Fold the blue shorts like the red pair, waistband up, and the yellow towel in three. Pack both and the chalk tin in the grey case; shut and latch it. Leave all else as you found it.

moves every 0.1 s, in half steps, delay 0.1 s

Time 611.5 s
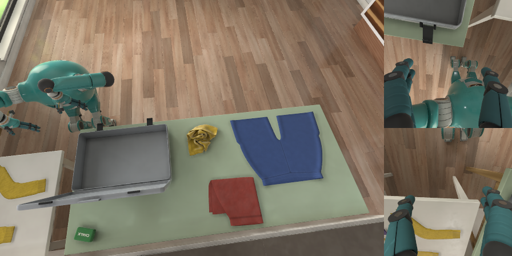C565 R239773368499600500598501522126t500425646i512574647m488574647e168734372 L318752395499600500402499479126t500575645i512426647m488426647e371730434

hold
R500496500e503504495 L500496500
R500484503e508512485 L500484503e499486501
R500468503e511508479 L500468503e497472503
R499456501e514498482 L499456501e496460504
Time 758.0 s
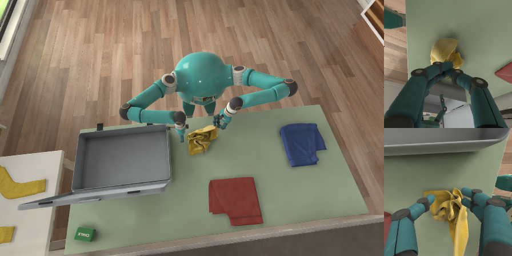C565 R483779364500600500487500599051t500466645i512533646m488533646e411731378 L539770376467594490542505409000t500503642i512501642m488490646e630711403

L502478490491514508500
L502484493493510507500
L502492496
hold
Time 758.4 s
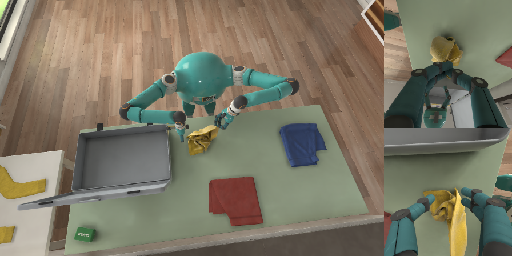C565 R483779364500600500487500599051t500466645i512533646m488533646e411731378 L540765374460591486532500405000t500503642i512501642m488490646e634712406

hold
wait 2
R504506504500500497500t500502500i500498500m500498500
R506510510t500507499i500495499m500495499
R508516515500502494500t500503500i500498500m500498500
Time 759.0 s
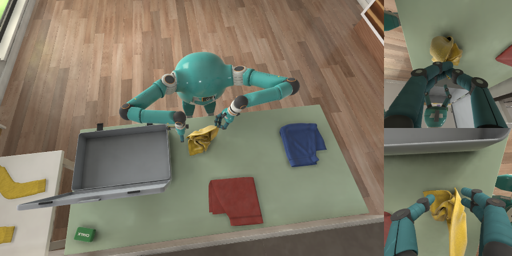C565 R483780364501600500487500599050t500466645i512533646m488533646e410731378 L540764374460590486531499405000t500503642i512501642m488490646e634713406

R510520518500500492500t500510498i500493499m500493499
R512526519502500490500t500501500i500500501m500500501
R513530521502500490500t500508498i500494499m500494499
R513532518501500489500t500500501i500498501m500498501
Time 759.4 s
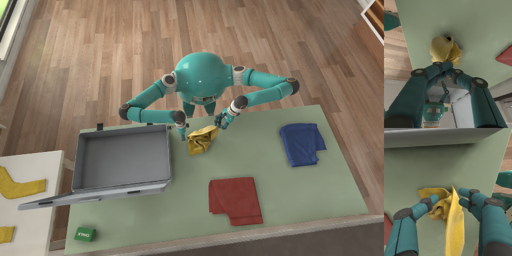C565 R486784368506600501488500599037t500473644i512527646m488528646e409733379 L540764374460590486531499405000t500503642i512501642m488490646e634713406

R512534516501500489500t500503500i500497500m500497500e490508509
R511534512501500489500t500511497i500491498m500491498
R511536509501500489500t500500501i500499500m500499500
R509538508502500493500t500508498i500492498m500492498
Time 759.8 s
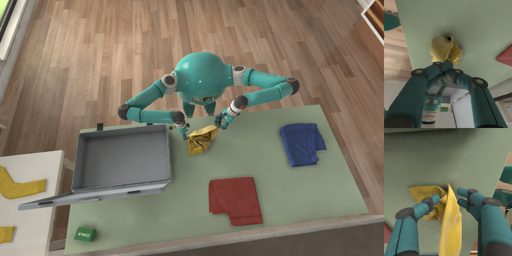C565 R488791371514599501488501599030t500477644i512524646m488525646e406736381 L540764374460590486531499405000t500503642i512501642m488490646e634712406

R507538505t500496502i500501501m500500501
R508538503t500504499i500497499m500496499
R508540503t500495502i500503502m500502502
R507536502i500502501m500502501
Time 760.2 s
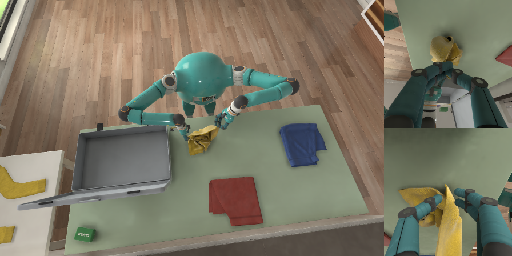C565 R490800373517598502488500599023t500480644i512520645m488520646e406740380 L540764374460590486531499405000t500503642i512501642m488490646e634713406

R504532502
R501526501
R501520501
hold
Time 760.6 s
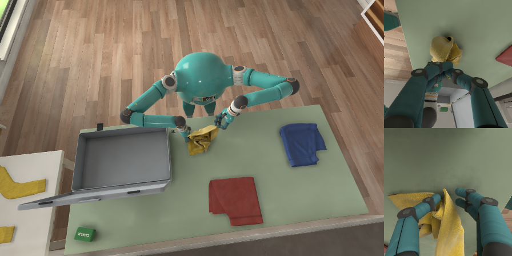C565 R491807373517598502488500599028t500477645i512522646m488522647e407744379 L540764374460590486531499405000t500503642i512501642m488490646e634713406

R500502500
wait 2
Rt500502500i500499500m500498500
Rt500507498i500495499m500495499
Rt500503499i500498499m500498499
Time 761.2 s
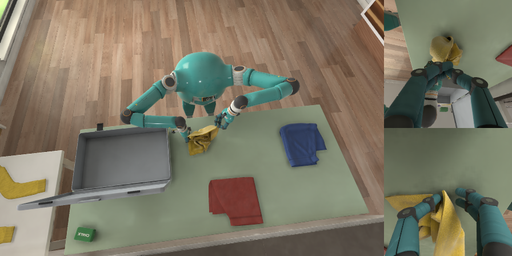C565 R492808373517598502488500599027t500477645i512522646m488521647e407745378 L540764374460590486531499405000t500503642i512501642m488490646e634713406

Rt500508497i500494498m500494498
Rt500499501i500501501m500500501
R503500500t500505499i500496500m500496500
Rt500498502i500500501m500500501
Rt500503499i500497499m500497499
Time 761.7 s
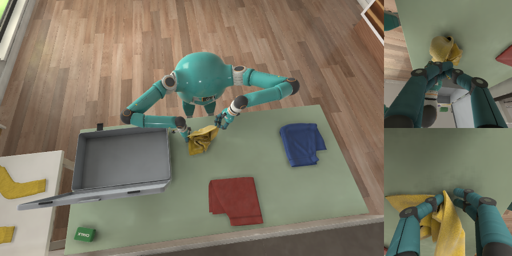C565 R492808373517598502488500599019t500482644i512518646m488518646e408745378 L540764374460590486531499405000t500503642i512501642m488490646e634713406

Rt500509497i500493498m500493498
Rt500510496i500492497m500492497
Rt500513495i500489497m500489497
hold
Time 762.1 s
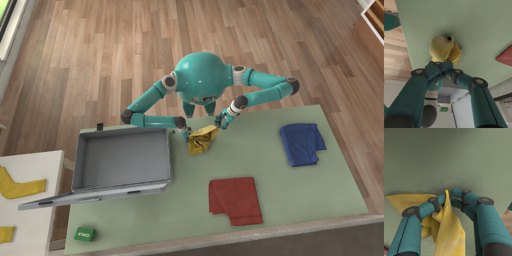C565 R492808373517598502488500599005t500490642i512512644m488512644e408745378 L540764374460590486531499405000t500503642i512501642m488490646e634713406

Rt500511496i500491497m500491497
R501500501m500491497
Rt500516492i500488495m500486494
hold
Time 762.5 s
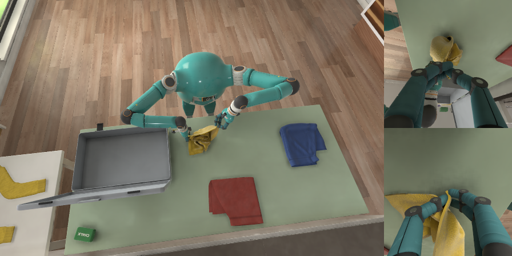C565 R492808374517598502488500599000t500493642i512508644m488510645e408745378 L540764374460590486531499405000t500503642i512501642m488490646e634713406

Rt500517490i500486494m500484493
Rt500518490i500486494m500483493
Rt500519489i500485493m500482492
R501502501
hold
R500500500t500519489
hold
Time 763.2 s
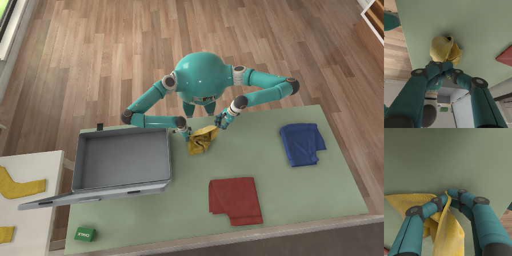C565 R492808374517598502488500599000t500494642i512506644m488509645e408745378 L540764374460590486531499405000t500503642i512501642m488490646e634713406

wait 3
R500490497499500501500 L504498499500502500500
R502478496497500503500 L509496498497502500500
R505466493496500504500 L514494498497502500500
R505458490497500505500 L519490497496502498500
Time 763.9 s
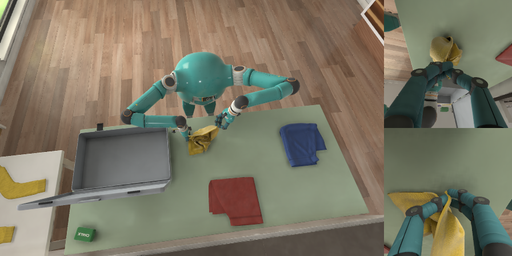C565 R492806373516599501488501599000t500494642i512506644m488509645e409744378 L541764373460590486531499405000t500503642i512501642m488490646e635713407

R503452489497500505500e513470491 L522488494496504498500
R505450488495500507500 L523488493496504498500
R505446485494502508500 L523488493494504500500
R505446485493502507500 L522486491494502500500
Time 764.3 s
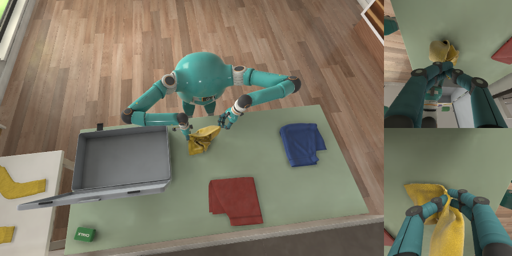C565 R493796371512599498488504599000t500494642i512506644m488509645e412738376 L545762372460590484528495404000t500503642i512501642m488490646e637713410

R505448485493500507500 L522486491496502498500
R507448483494500505500 L520484490496504498500
R507448483493500504500 L519484488493504498500
R505448482490500504500 L519484488490504498500
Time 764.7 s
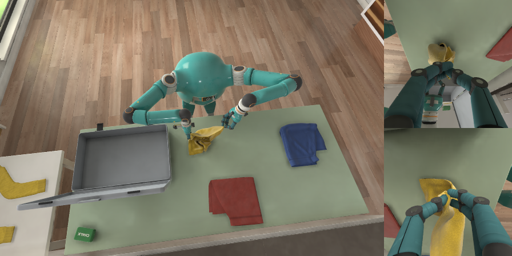C565 R494784367507599492488509599000t500494642i512506644m488509645e416733374 L550758370460590482526492404000t500503642i512501642m488490646e640714413

R508450482489500502500 L518482487489504497500
R510450481489500499500e511472501 L516482485489504497500
R508452479489502499500 L516482485490504498500
R508452479490502501500 L518482484490504498500
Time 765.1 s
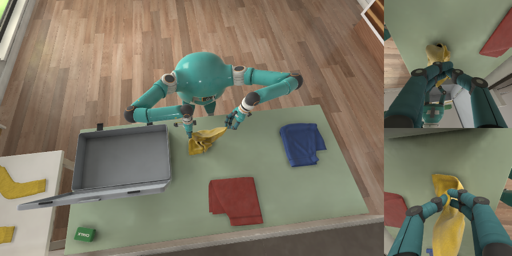C565 R496773363506599484488516598000t500494642i512506644m488509645e419728373 L554755367461589476522484404000t500503642i512501642m488491646e642714416

R510450478490500501500 L517482483489504497500
R511450477487500501500 L517480483489504497500
R511452477487500501500 L517478483490504498500
R511452477489500499500 L515478481490504498500
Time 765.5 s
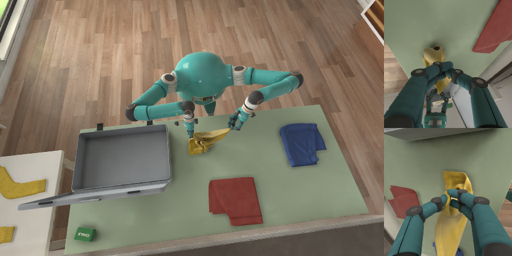C565 R498762357506597476489524596000t500494642i512506644m488509645e422723372 L557751363462588470519475405000t500503642i512501642m488491646e643714418

R511454477489500499500 L515478481490504498500
R511452477489500502500 L514478480487504498500
R511452477489500502500e517474501 L514476480487504498500
R511454477489500499500e514474504 L514474480490504498500
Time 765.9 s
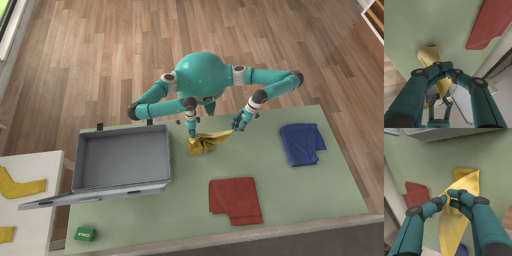C565 R500751352505595468488532594000t500494642i512506644m488509645e426719372 L561746359462585464516468407000t500503642i512501642m488491646e644714420

R508454476489502499500e512470508 L514474480490504498500
R508452476489502499500t500519489e512466511 L511474479489504497500
R510452475486500499500e514470509 L511472479489504497500
R510452475486500499500e514476506 L511470479487502498500
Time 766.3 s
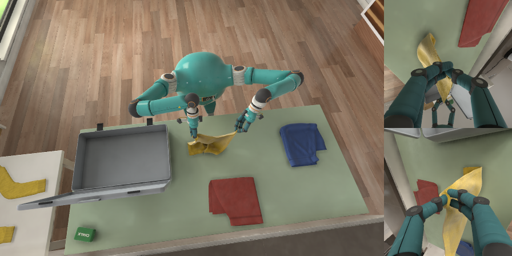C565 R503741347505592460489540591000t500494642i512506644m488509645e429712373 L564740354463583458512460409000t500503642i512501642m488491646e644713420

R510452478486500499500i500485493m500482492 L513470478485500498500
R510452478485500498500 L513466478485500498500e500490508
R508452476485500498500 L510462478486500499500
R508452476485500498500t500520488m500482491 L510462478486500499500
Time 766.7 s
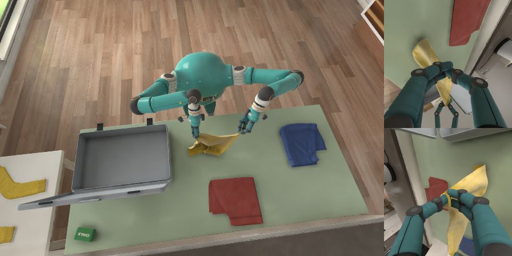C565 R505730341506587451490550586000t500494642i512506644m488508645e432708374 L566733349464579450510450414000t500503642i512501642m488491646e643712421

R508454476485500498500 L510460478485500498500
R508452476485500498500 L511458477485500498500
R508452476486500499500 L510456475485500498500
R508454476484500501500 L510454475485500498500
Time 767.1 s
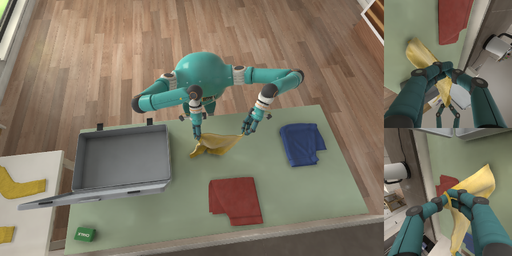C565 R507720336508581441490559580000t500494642i512506644m488508645e435704375 L568724344464573442509441420000t500503642i512501642m488491646e643711421

R507456475483500499500 L510454475486500499500
R507456475485500498500 L508454476486500499500
R508456476485500498500 L508452476486500499500
R510456478486500499500 L508452476486498499500
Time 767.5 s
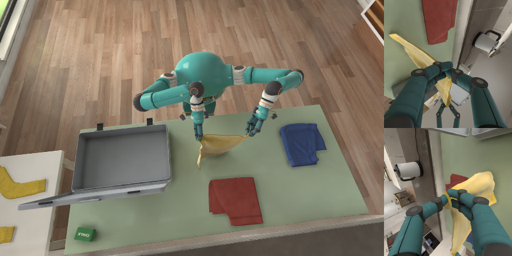C565 R509710330508574433491568573000t500494642i512506644m488508645e439702375 L571714338465567434509432427000t500503642i512501642m488491646e641709420

R508458476487500498500 L508452476486498496500
R507460478487500498500 L508452476487500498500e489486497
R507460478486500499500 L507452478487500498500e489484499
R507460478486500499500 L507452478486500499500
